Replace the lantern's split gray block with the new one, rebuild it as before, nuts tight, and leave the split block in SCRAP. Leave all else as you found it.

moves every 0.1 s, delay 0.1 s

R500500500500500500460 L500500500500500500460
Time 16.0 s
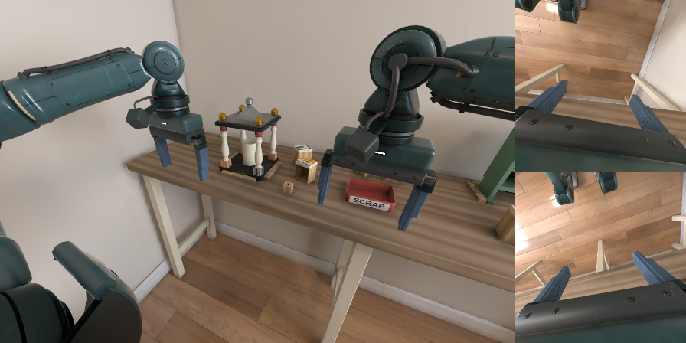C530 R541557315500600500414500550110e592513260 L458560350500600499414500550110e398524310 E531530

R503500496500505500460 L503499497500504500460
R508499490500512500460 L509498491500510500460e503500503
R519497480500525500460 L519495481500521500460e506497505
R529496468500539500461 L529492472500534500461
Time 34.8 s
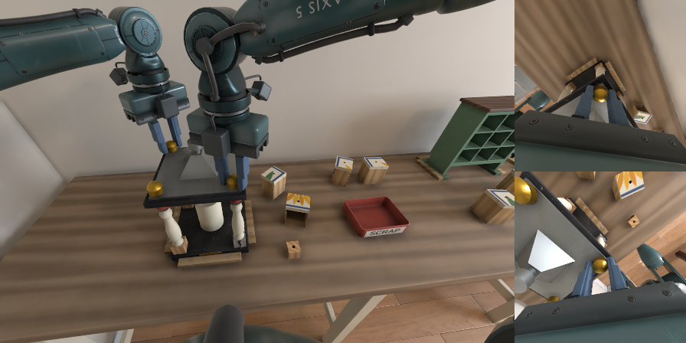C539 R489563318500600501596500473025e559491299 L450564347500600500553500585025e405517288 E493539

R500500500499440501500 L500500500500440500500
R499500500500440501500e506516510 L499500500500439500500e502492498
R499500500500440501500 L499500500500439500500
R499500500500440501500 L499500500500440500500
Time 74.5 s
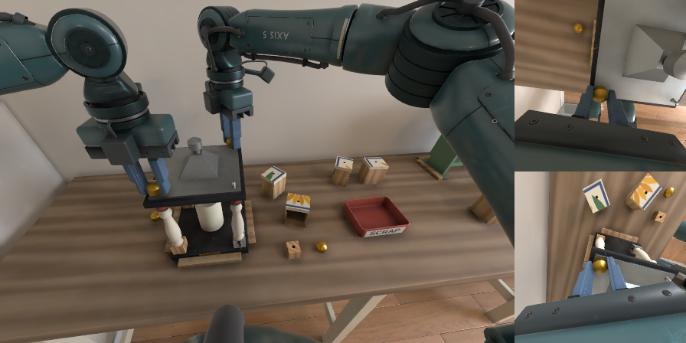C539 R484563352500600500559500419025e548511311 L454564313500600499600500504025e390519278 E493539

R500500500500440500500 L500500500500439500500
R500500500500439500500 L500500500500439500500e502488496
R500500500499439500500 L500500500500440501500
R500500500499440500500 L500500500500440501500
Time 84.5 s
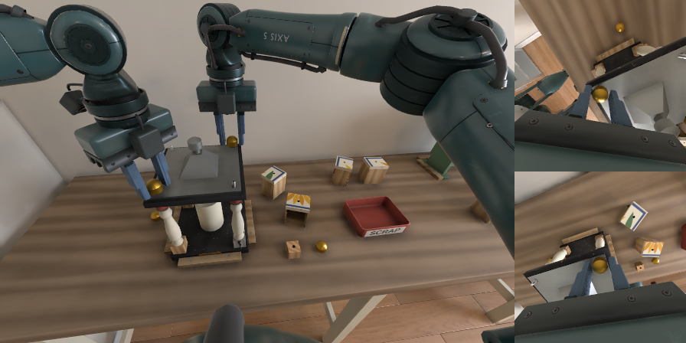C539 R484562352500600500600500503031e548514312 L455563313500600500553500585031e390515276 E493539

R500500500500560499500 L500500500500560500500
R499500500500560499500 L500500500500561500500e500508503
R500500500500561500500 L500501500500561500500
R501500499500553500489 L501500500500552500489
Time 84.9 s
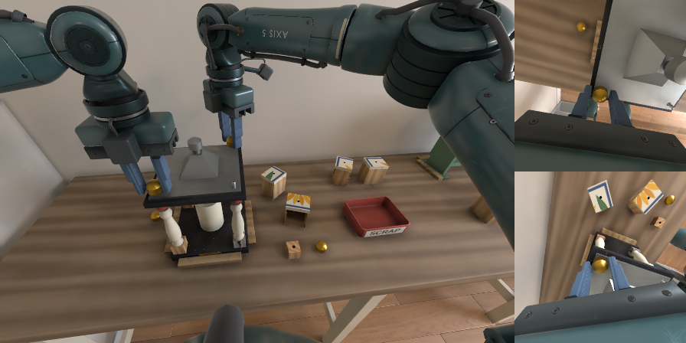C539 R484562352500600500556500417031e547511311 L455563314500600500600500500031e390519278 E493539

R500499500500511500500 L501500500500510500500e500499500
R500500500500465500500 L500500500500466500500
R499500500500443500500 L500500500500444500500
R500500500500439500494 L500500500500439500500e500490496
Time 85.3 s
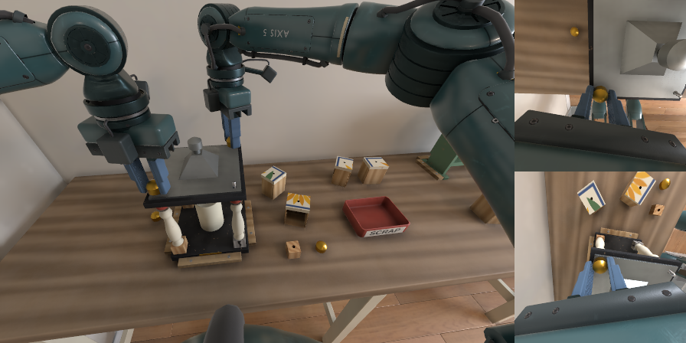C539 R484562352500600500559500419025e548511311 L455564313500600500600500504025e390520278 E493539

R500500500500439501500 L500500500500439500494
R500500500499439501500 L500500500500440500500
R500500500500440500500 L500500500500440500500e502489496
R500500500500440501500 L500500500500439500500
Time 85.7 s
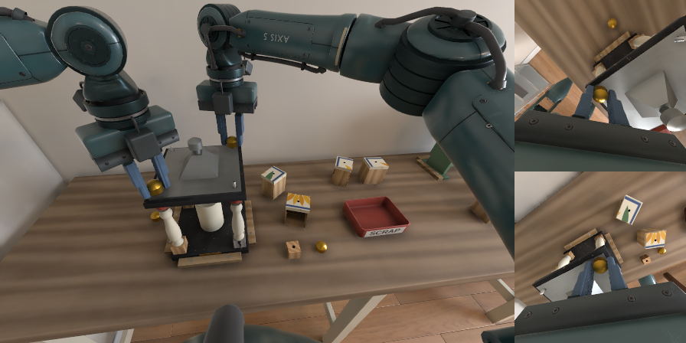C539 R484562352500600500600500496025e548514312 L455564313500600499559500580025e390516277 E493539

R500500500500439501500 L500500500501439500500
R500500500500440500500 L500500500500440500500e502490496
R500500500500439500500 L500500500500439500500
R500500500499439500500 L500500500500439500500e503487495
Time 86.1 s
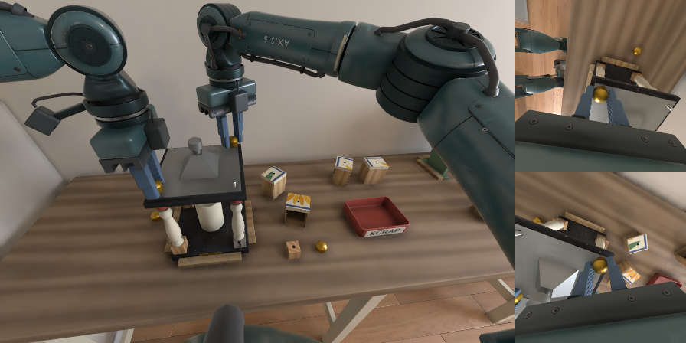C539 R484562352500600501566499575025e549517313 L455563313500600500474500596025e391512275 E493539

R500500500499440500500 L500500500500440500500
R500500500500440501500 L500500500500440501500e504487495
R500500500499439501500 L500500500500439500500
R500500500499439500500 L500500500500439500500e504487494
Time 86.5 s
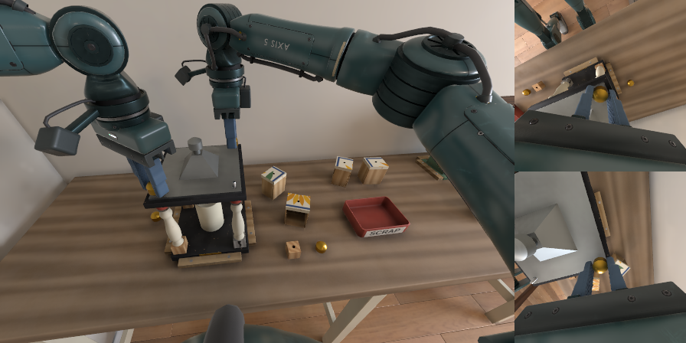C539 R484562352500600501493499600025e549519314 L455564313500600500413500550025e392506273 E493539

R500500500500440500500 L499500500500440500500
R500499500500440500500 L499500500500440500500e506486494
R500498500499439500500 L499499500500439501500
R500497501499439500500 L499498500500439501500
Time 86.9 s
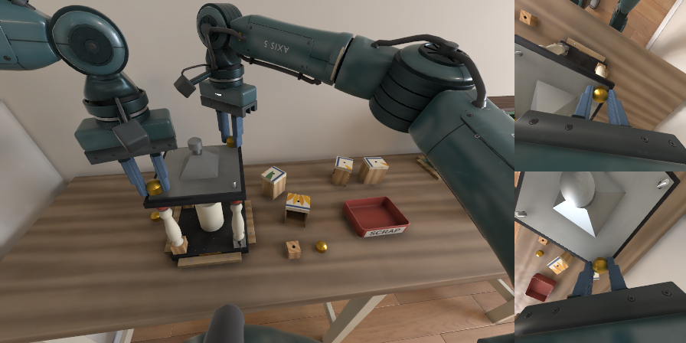C539 R484562352500600500412500547025e549521315 L455563313500600499412500453025e394501270 E493539

R500497501500440500500 L499497500501440500500e508484492
R500499500500440501500 L499497500501440500500
R501500500500439501500 L500497500500439501500e511482491
R501500500500444500500 L500498500500443500500
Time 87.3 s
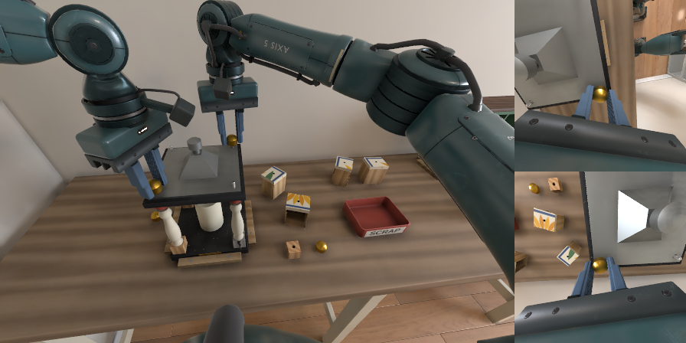C539 R484562352500600500408500461025e548522315 L455563313500600500482500402025e397495267 E493539

R500500500500465500500 L500500500500464500500
R500500500500486500500 L500500500
hold
hold
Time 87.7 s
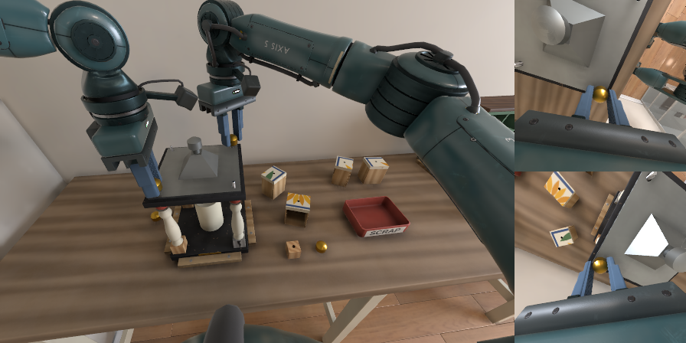C539 R484561352500600500433500426025e548523315 L455563313500600499525499403025e400490265 E493539

hold
hold
hold
R500501500
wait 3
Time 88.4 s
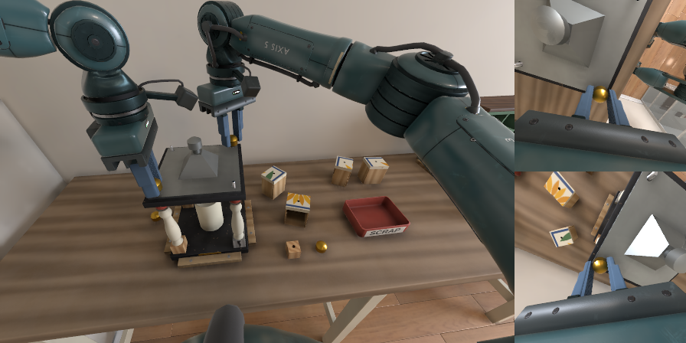C539 R484562352500600500433500426025e548523315 L455563313500600499524499403025e400490265 E493539

R500491500 L500491500
R502482500500501500500 L500482500500502500500
R513475501500503500500 L497478499500516500500e497497494
R526476503500505500500 L493480499500531500500e492502495
R543485506500506500500 L484486498500543500500e483511494
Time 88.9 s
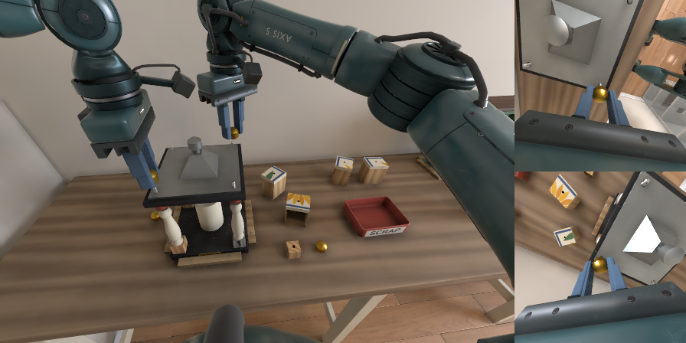C539 R487556352500600500432500427025e549520314 L454557313500600500515499401025e400490264 E493539

R555496507500506500500e548498498 L474492497500549500500e476518492
R561503507500507500500 L469498496500551500500e473521491
R559509506500508499500 L469502496500552501500e474522491
R549525506500509499500 L474509496500552501500e478522493
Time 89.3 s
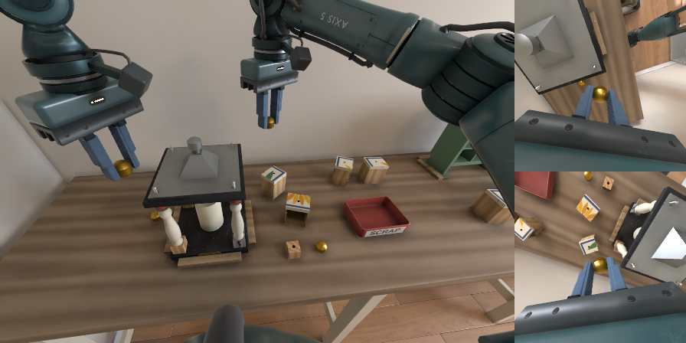C539 R508552355499600500425500434025e568519313 L444553312501600500449500414025e390496260 E493539

R537542505499509499500 L479515497499552501500e482522495
R521553502499508500500 L485522498499552501500e486521499
R508558501500507500500 L491527499500552500500e489520501
R501560500500507500500 L496531500500552500500e492519504
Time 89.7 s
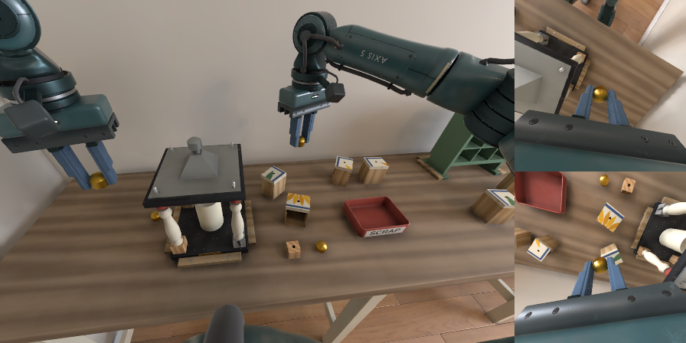C539 R525568357500600500417500444025e583527312 L435559311500600500403500474025e382506258 E493539

R500561499500507500500 L498535500500550500500e494519506
R500560499500506500500 L500539500500544500500e495520507
R500558500500506500500 L500544500500536500500e496519507
R500549500501504500500 L500550500500521500500
